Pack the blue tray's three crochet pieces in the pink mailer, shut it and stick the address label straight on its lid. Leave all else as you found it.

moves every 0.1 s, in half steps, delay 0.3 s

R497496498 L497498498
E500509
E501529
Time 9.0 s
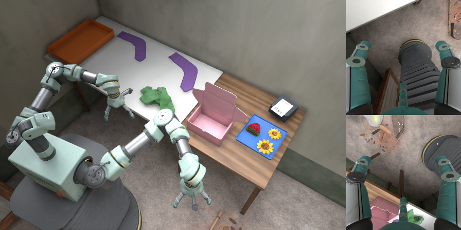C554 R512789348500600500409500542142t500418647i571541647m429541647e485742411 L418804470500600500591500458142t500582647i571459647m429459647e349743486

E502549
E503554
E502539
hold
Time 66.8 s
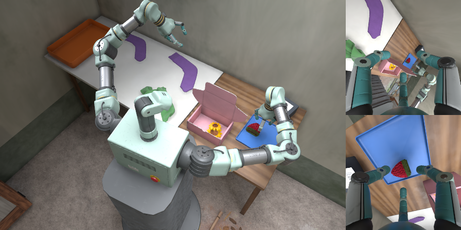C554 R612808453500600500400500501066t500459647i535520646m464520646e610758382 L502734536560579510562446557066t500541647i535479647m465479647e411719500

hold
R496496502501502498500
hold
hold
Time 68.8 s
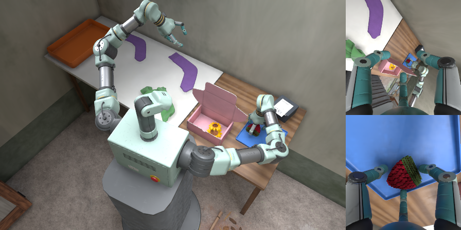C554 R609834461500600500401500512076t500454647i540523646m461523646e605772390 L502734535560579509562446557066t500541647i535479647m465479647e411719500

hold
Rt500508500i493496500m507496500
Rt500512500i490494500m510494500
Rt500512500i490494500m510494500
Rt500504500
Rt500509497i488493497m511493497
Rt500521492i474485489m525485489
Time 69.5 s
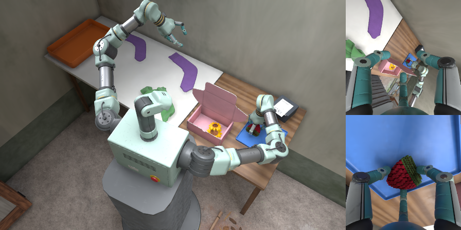C554 R609834461500600500401500512060t500463647i533519646m467519646e605772390 L502734535560579509562446557066t500541647i535479647m465479647e411719500

R498496499t500531486i463479479m536479479
Rt500528488m532482481
Rt500520492i475486486m523487487
Rt500513496i483491493m515492494
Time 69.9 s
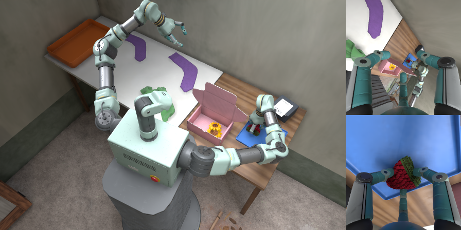C554 R609834461500600500401500512038t500472644i524513644m478513644e605772390 L502734535560579509562446557066t500541647i535479647m465479647e411719500

Rt500507499i490495497m508496498
Rt500504500i493497499m505498500
Rt500504499i494497498m504498499
Rt500504499i495498498m504498499
R497494498t500503500i496498499m503498500
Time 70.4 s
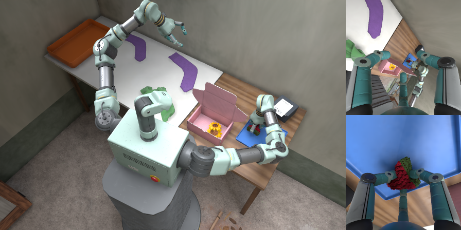C554 R609834461500600500401500512028t500478644i520511644m482510643e605772390 L502734535560579509562446557066t500541647i535479647m465479647e411719500

R498482499t500503500i496498499m503498500
R498468499t500503499i496498499m503498499
R497450498i496498499m503498499
R496436495t500504499
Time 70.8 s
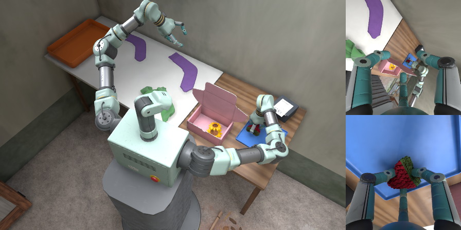C554 R609834461500600500401500512038t500473647i525514647m477514646e605772390 L502734535560579509562446557066t500541647i535479647m465479647e411719500

R491422487t500504499
R489412479i495497498m504498498
R485400467t500504499
R481392459
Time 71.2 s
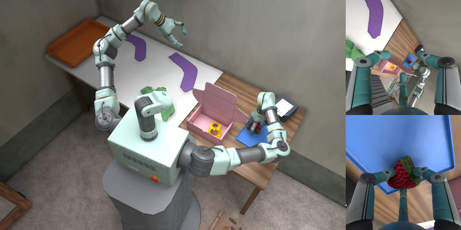C554 R609827461500600500401500512044t500471647i527516648m474515648e606769389 L502734535560579509562446557066t500541647i535479647m465479647e411719500

R479392454m504497499
R480400457
R483418463
R485440474i495497499
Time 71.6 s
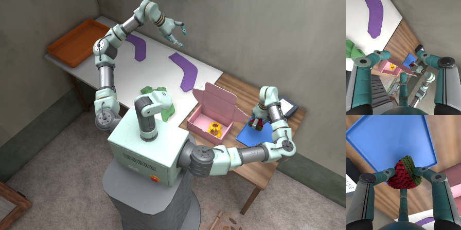C554 R608814457500600500401500512045t500471647i528516648m474516647e609760385 L502734535560579509562446557066t500541647i535479647m465479647e411719500

R491464485
hold
hold
hold
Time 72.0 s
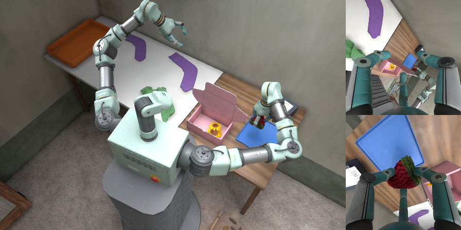C554 R604797449500600500401500512046t500471648i528516648m473516648e611752380 L502734535560579509562446557066t500541647i535479647m465479647e411719500

R500494496500494500500
R505492492500486500500
R512490484500476500500
R518488478500468500500
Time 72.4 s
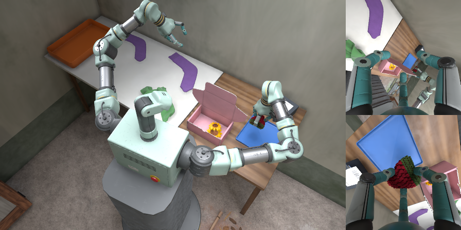C554 R604795449500600500401500512047t500471648i529517648m473516648e611751380 L502734535560579509562446557066t500541647i535479647m465479647e411719500

R523486474500462500500
R525486471500458500500
R522484469500456500500
R516486467500454500500
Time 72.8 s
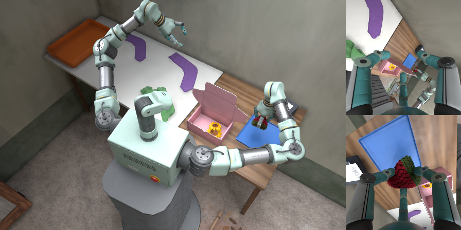C554 R607794446500600500400500497047t500471648i529517648m473516648e611750378 L502734535560579509562446557066t500541647i535479647m465479647e411719500

R501486465501454498500
R485488460501454498500
R464492456498454499500
R449492454498456499500
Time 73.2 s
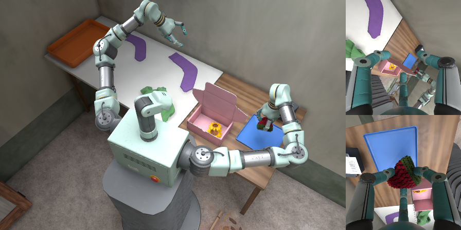C554 R611793441499600500404500471047t500471648i529517648m473516648e612747372 L502734535560579509562446557066t500541647i535479647m465479647e411719500

R427494454500456500500
R410494455500456500500
R390498471500458500500
R379498493499462502500
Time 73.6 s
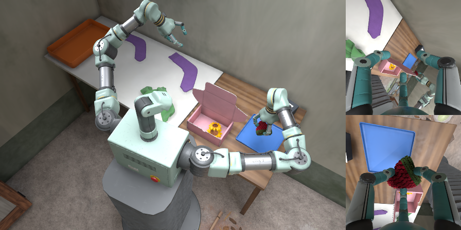C554 R605792434500600500416500446047t500471648i529517648m473516648e612746366 L502734535560579509562446557066t500541647i535479647m465479647e411719500

R376500524499472502500
R379502547499480502500
R384502564500488500500
R386502573500492500500e476530636
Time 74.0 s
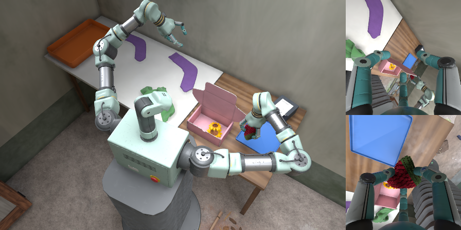C554 R587792430501600500431501427047t500471648i529517648m473516648e612746364 L502734535560579510562446557066t500541647i535479647m465479647e411719500

R389502575499494502500
R390502577501494503500
R391502576502494501500
R391502576502494501500
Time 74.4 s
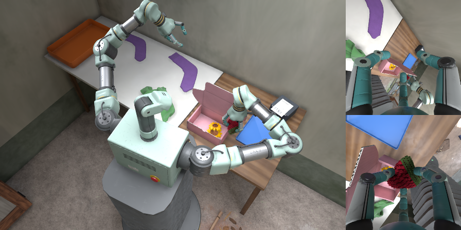C554 R568793441501600500437500422047t500471648i529517648m473516648e610748384 L502734536560579509562446557066t500541647i535479647m465479647e412719500

R395502573500494500500
R401502568500494500500
R421500554
R443500538
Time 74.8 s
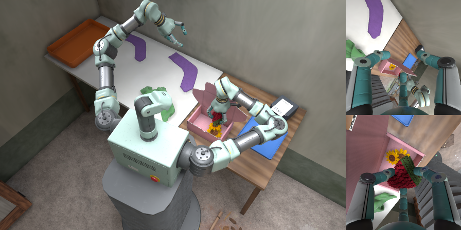C554 R549794454500600500440500420047t500471648i529517648m473516648e602751407 L502734535560579510562446557066t500541647i535479647m465479647e412719500

R468498520
hold
hold
hold
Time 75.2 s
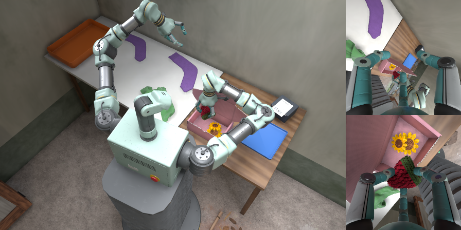C554 R537795463500600499442500419047t500471648i529517648m473516648e592751423 L502734536560579509562446557066t500541647i535479647m465479647e412719500

hold
R497514501
R499534502
R501568506
R503594507
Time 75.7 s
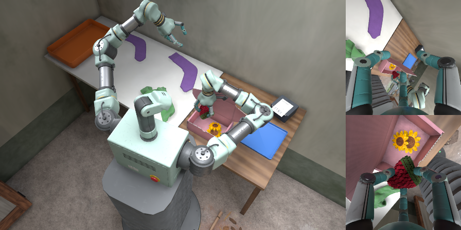C554 R536795464500600500442500419047t500471648i529517648m473516648e591751424 L502734535560579510562446557066t500541647i535479647m465479647e411719500

R503608507
R504606505e493586481
R502592504
R500578500
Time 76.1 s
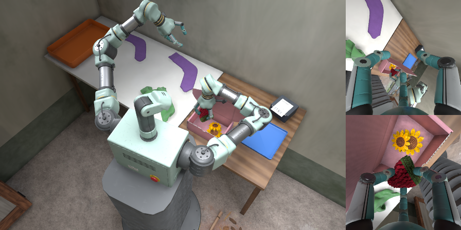C554 R536802465500600500442500419047t500471648i529517648m473516648e590758424 L502734536560579509562446557066t500541647i535479647m465479647e411719500

R500562500e492542490
R498550499e497522493
R498530499
hold
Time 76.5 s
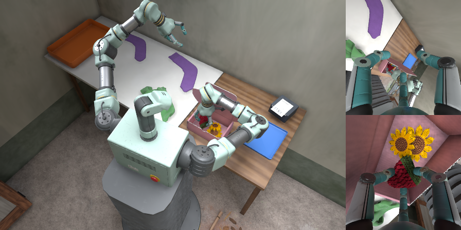C554 R537822466500600500442500419047t500471648i529517648m473516648e589770421 L502734536560579509562446557066t500541647i535479647m465479647e411719500

hold
hold
hold
Rt500502499i495497498m503498499
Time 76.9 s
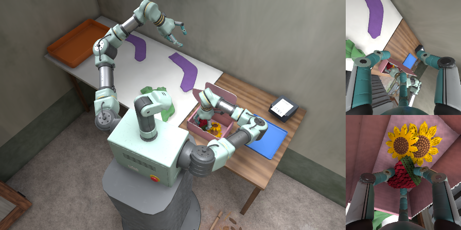C554 R537829466500600500442500419047t500471648i529517648m473516648e589772420 L502734536560579509562446557066t500541647i535479647m465479647e411719500

Rt500497499i500500498m499500499
Rt500491499i505503499m494503499
Rt500490499i506503499m493504499
Rt500492499i505503499m494503499
Rt500496500
Rt500499500i501501500
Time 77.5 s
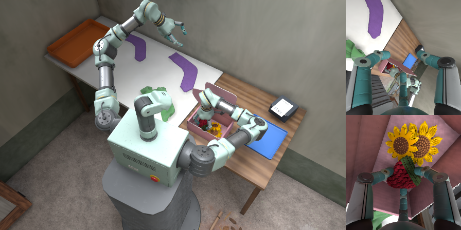C554 R537829466500600500442500419054t500466647i531518647m470518647e589772420 L502734536560579509562446557066t500541647i535479647m465479647e411719500

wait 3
R498490499m501500500
R498480499
R497464498
R498452496
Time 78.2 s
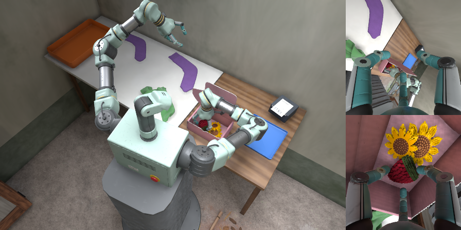C554 R537829466500600500442500419067t500458647i536521647m464521646e589772420 L502734536560579509562446557066t500541647i535479647m465479647e411719500

R496434495
R495416492
R493402493
R492400490
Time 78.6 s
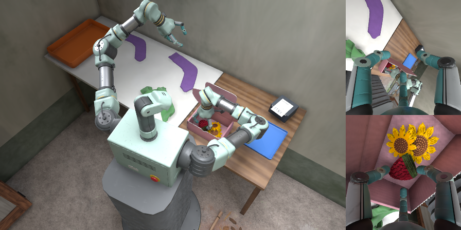C554 R537825466500600500442500419067t500458647i535521647m465521646e590769421 L502734536560579509562446557066t500541647i535479647m465479647e411719500

R494412491
R494430494
R496454495
hold
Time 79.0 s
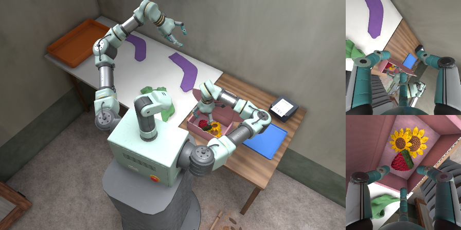C554 R536810465500600500442500419066t500458647i535521647m465521646e591760423 L502734535560579509562446557066t500541647i535479647m465479647e411719500

hold
hold
hold
B496500495
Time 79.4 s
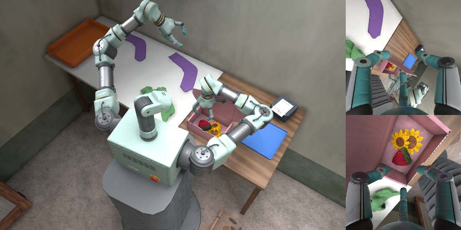C554 R535800464500600500442500419066t500458647i535521647m465521646e591753424 L502734536560579509562446557066t500541647i535479647m465479647e411719500

B485502482
B470504464
B457507449
B451508442
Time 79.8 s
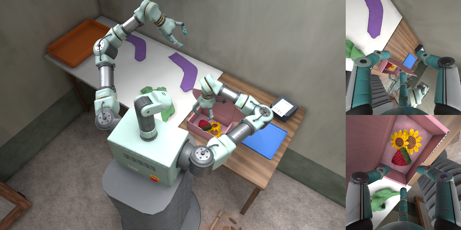C554 R536801463500600500441500419066t500458647i535521647m465521646e591753423 L503735535560579509563446556066t500541647i535479647m465479647e412719499

R491492491 B452507443
B460504453
B474503469
hold
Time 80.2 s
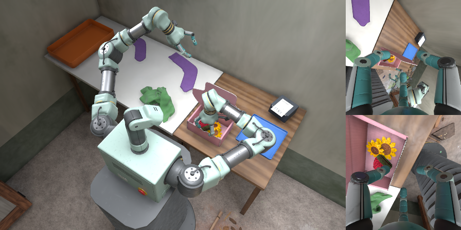C554 R536800436500600501429500429066t500458647i535521647m465521646e586753393 L514733511561579500571446545066t500541647i535479647m465479647e417719493

hold
hold
hold
hold
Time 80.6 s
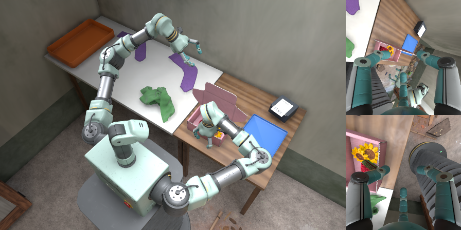C554 R534800422500600500424501435066t500458647i535521647m465521646e579753372 L518733499561579496574446540066t500541647i535479647m465479647e424720487

hold
hold
hold
hold
